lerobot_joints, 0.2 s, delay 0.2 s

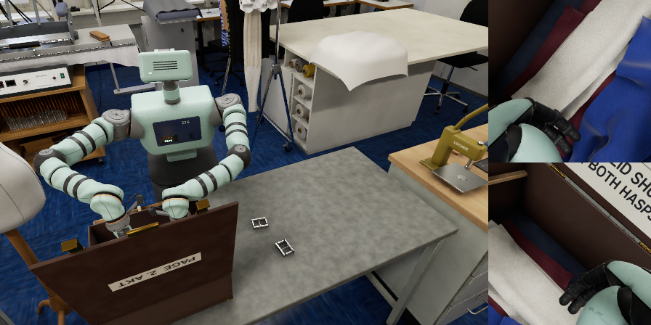R joints 91 63 -73 89 109 -78 65, 596 -187 142, -28 10 -96, 95 15 -26, 27, tips 12 20 105, 18 59 106, 3 59 105. L joints 93 15 -66 60 114 -116 107, 528 -55 78, -58 -2 -82, -81 -12 57, 26, tips 11 -19 104, 19 -59 106, 3 -57 105. Torso joints 193. Base. Camera 1261 -24 935, -77 20 -61, 27 96 -2
{"right_j1.pos": 91.4, "right_j2.pos": 62.5, "right_j3.pos": -73.2, "right_j4.pos": 88.8, "right_j5.pos": 108.8, "right_j6.pos": -78.3, "right_j7.pos": 64.6, "right_grip.pos": 33, "right_thumb_x.pos": 12.3, "right_thumb_y.pos": 19.6, "right_thumb_z.pos": 104.7, "right_index_x.pos": 17.8, "right_index_y.pos": 58.7, "right_index_z.pos": 105.7, "right_middle_x.pos": 3.3, "right_middle_y.pos": 59.1, "right_middle_z.pos": 104.8, "left_j1.pos": 93.0, "left_j2.pos": 14.9, "left_j3.pos": -65.7, "left_j4.pos": 59.9, "left_j5.pos": 114.0, "left_j6.pos": -115.6, "left_j7.pos": 106.8, "left_grip.pos": 33, "left_thumb_x.pos": 11.4, "left_thumb_y.pos": -19.4, "left_thumb_z.pos": 103.9, "left_index_x.pos": 19.3, "left_index_y.pos": -59.5, "left_index_z.pos": 105.9, "left_middle_x.pos": 3.0, "left_middle_y.pos": -56.9, "left_middle_z.pos": 104.9, "t1.pos": 192.7, "forward.pos": 0.0, "left.pos": 0.0, "turn_left.pos": 0.0}

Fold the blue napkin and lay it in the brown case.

{"right_j1.pos": 91.4, "right_j2.pos": 62.5, "right_j3.pos": -73.2, "right_j4.pos": 88.8, "right_j5.pos": 108.8, "right_j6.pos": -78.3, "right_j7.pos": 64.7, "right_grip.pos": 33, "right_thumb_x.pos": 11.7, "right_thumb_y.pos": 19.6, "right_thumb_z.pos": 104.7, "right_index_x.pos": 17.8, "right_index_y.pos": 58.6, "right_index_z.pos": 105.7, "right_middle_x.pos": 3.3, "right_middle_y.pos": 59.0, "right_middle_z.pos": 104.8, "left_j1.pos": 92.1, "left_j2.pos": 13.1, "left_j3.pos": -65.9, "left_j4.pos": 58.1, "left_j5.pos": 114.8, "left_j6.pos": -115.2, "left_j7.pos": 106.6, "left_grip.pos": 34, "left_thumb_x.pos": 12.4, "left_thumb_y.pos": -19.2, "left_thumb_z.pos": 104.0, "left_index_x.pos": 18.6, "left_index_y.pos": -60.0, "left_index_z.pos": 105.7, "left_middle_x.pos": 3.0, "left_middle_y.pos": -58.8, "left_middle_z.pos": 105.0, "t1.pos": 192.7, "forward.pos": 0.0, "left.pos": -0.1, "turn_left.pos": 0.0}
